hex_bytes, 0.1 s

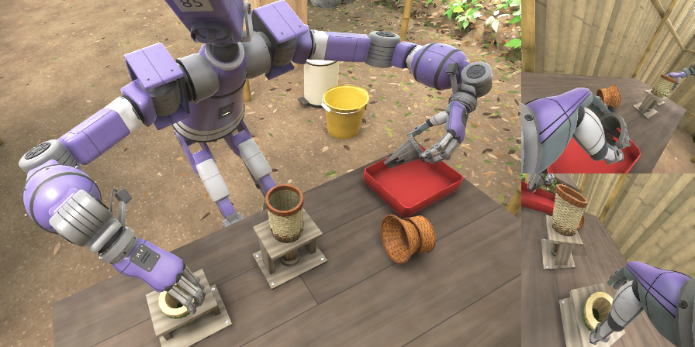R -225 610 320, 0 100 1, 93 0 -38, 88, tips 15 -5 125, 21 98 125, 4 98 125, -13 99 122. L 346 628 690, -81 59 -6, -8 0 100, 67, tips 15 -6 124, 21 -88 125, 4 -89 125, -13 -83 122. Base. Camera 1537, -7 71 70, 99 10 0

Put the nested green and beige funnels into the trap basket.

7F980784A7F47EB7FE142800800800800800800800800800800800800766800870800800800738800800800800800800800800800800800800800800800
